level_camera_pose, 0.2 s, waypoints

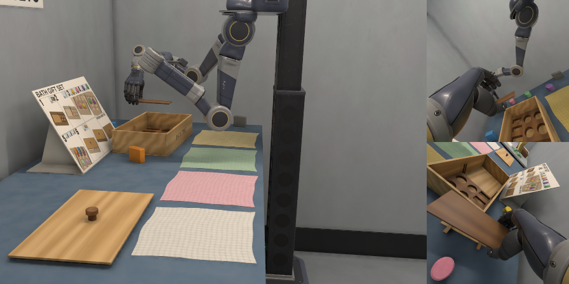R -342 348 2045, 0 100 0, -11 0 -99, 63, tips 16 9 124, 20 87 125, 4 87 125, -13 88 121, -27 84 109. L -167 187 1710, 7 71 70, -7 70 -71, 40, tips 15 -19 124, 21 -74 125, 4 -75 125, -12 -75 122, -28 -77 109. Base. Camera 475, 0 26 97, 100 -2 0
R415587761500600500489500401063t500500500i500500500m500500500r500500500l500500500 L458547678507571570493570429040t500500500i500500500m500500500r500500500l500500500 B500500500

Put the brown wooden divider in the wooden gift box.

R415587761500600499489499401049t500522498i501487499m500495499r500497500
